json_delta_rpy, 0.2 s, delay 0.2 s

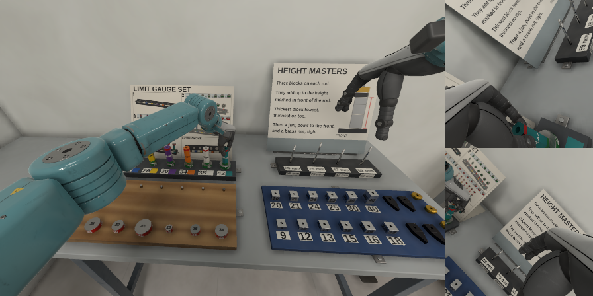R 480 -291 303, 0 0 -100, 100 0 0, 96, tips 15 -12 123, 21 106 124, 4 106 125. L 682 -40 79, 0 0 -100, -81 58 0, 6, tips 16 -31 124, 16 -60 125, 6 -45 63. Base. Camera 174 -4 462, 81 -4 -59, -5 -100 0

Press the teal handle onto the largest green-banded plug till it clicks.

{"left": {"grip": 0.00, "thumb": {"thumb_x": -0.6, "thumb_y": 8.6, "thumb_z": 2.8}, "index": {"index_x": -1.6, "index_y": -7.8, "index_z": 3.4}}}
